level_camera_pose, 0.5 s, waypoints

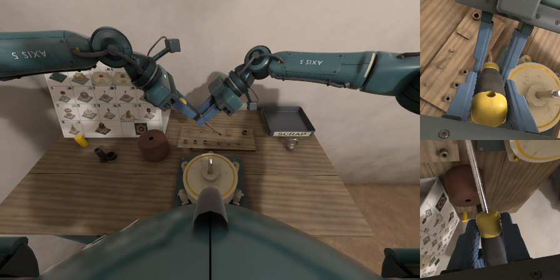R -30 301 354, -73 66 -19, 25 0 -97, 26. L -57 267 348, 59 80 15, 28 -2 -96, 33. Base. Head 0 49. Camera 491, 0 75 66, 100 0 0
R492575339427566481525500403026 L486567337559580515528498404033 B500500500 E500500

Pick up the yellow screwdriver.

R492575338428566480526500403052 L486567337559580515528498404000
